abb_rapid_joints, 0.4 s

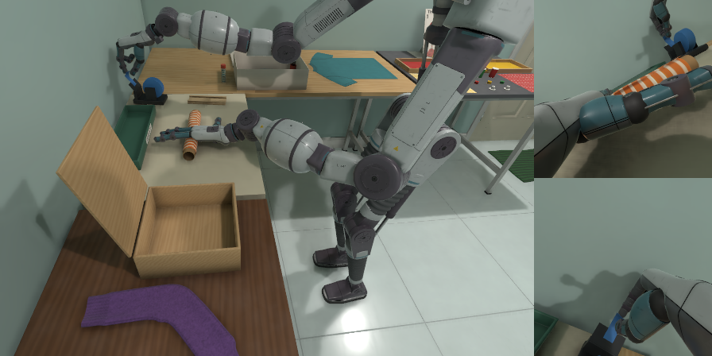R joints 48 22 -9 65 18 -48 6, 932 -417 911, 29 -4 -96, 95 -11 29, 0, tips 21 44 153, 24 71 155, 8 55 93. L joints 27 11 -50 87 -37 -49 71, 680 -80 733, 46 -7 -88, -89 0 -46, 119, tips 155 -9 50, 37 -177 119, 6 -190 125. Torso joints 552. Base. Camera 555 831 1384, -13 -76 -64, -99 12 6
T_ROB_R: MoveAbsJ [48.3,22.3,-8.8,65.2,17.8,-47.9,6.5], vmax, fine, tool0;
T_ROB_R: g_MoveTo 0.0;
T_ROB_R: Set_thumb [21.4,44.3,153.0];
T_ROB_R: Set_index [24.2,71.1,154.9];
T_ROB_R: Set_middle [8.3,54.6,92.7];
T_ROB_L: MoveAbsJ [26.6,11.1,-50.1,87.0,-37.3,-48.9,71.5], vmax, fine, tool0;
T_ROB_L: g_MoveTo 119.0;
T_ROB_L: Set_thumb [154.9,-9.0,49.5];
T_ROB_L: Set_index [37.3,-177.4,119.1];
T_ROB_L: Set_middle [6.3,-189.8,125.4];
Set_torso [552.4];
Set_base [0.0,0.0,0.0];

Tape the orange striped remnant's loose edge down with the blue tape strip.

T_ROB_R: MoveAbsJ [48.6,22.3,-8.8,64.9,17.8,-47.8,6.4], vmax, fine, tool0;
T_ROB_R: g_MoveTo 0.2;
T_ROB_R: Set_thumb [21.4,50.5,153.1];
T_ROB_R: Set_index [25.5,63.7,155.0];
T_ROB_R: Set_middle [7.9,54.6,92.6];
T_ROB_L: MoveAbsJ [26.6,11.1,-50.1,86.9,-37.5,-48.8,71.6], vmax, fine, tool0;
T_ROB_L: Set_thumb [155.0,-8.8,49.6];
T_ROB_L: Set_index [37.9,-177.8,119.1];
T_ROB_L: Set_middle [6.1,-189.6,125.3];
